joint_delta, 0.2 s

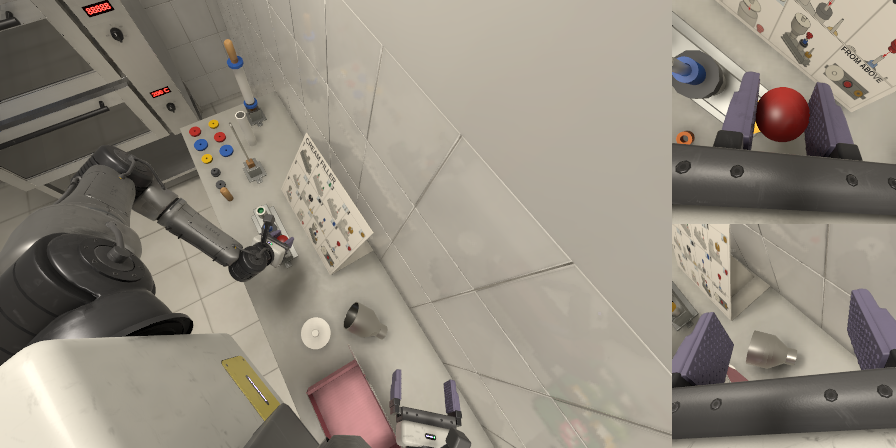R joints -46 -6 6 140 59 -49 115, 250 -155 394, 77 54 -35, 57 -82 0, 94. L joints 12 61 -87 114 -31 -67 -62, 266 340 207, 68 18 -71, 26 -97 0, 38. Torso joints 676. Base. Head 45 69. Camera 200 39 1009, 26 26 -93, 71 -71 0

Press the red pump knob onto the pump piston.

R500500500500499500500500 L495563522519524513544490 B500500500 E499500
